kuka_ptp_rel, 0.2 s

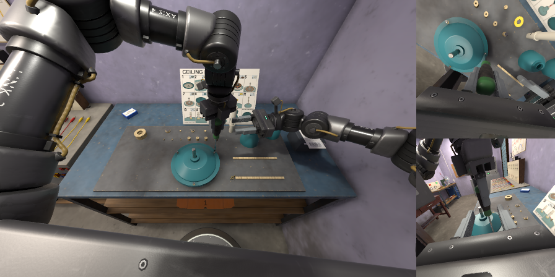R joints 78 43 -99 98 0 45 -109, 509 -62 218, -18 98 -6, 98 19 0, 50. L joints 119 1 -109 95 -69 27 37, 491 11 218, 0 0 -100, 54 -84 0, 29. Torso joints 696. Base. Head 6 50. Camera 127 7 587, 64 6 -77, 10 -100 0

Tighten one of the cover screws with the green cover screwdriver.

R: PTP_REL {A1 0.03, A2 0.05, A3 0.02, A4 0.05, A5 0.00, A6 0.01, A7 0.03}
L: PTP_REL {A1 -0.37, A2 -0.19, A3 0.58, A4 -0.73, A5 -1.00, A6 -0.13, A7 24.00}
L: GRIP(0.0)
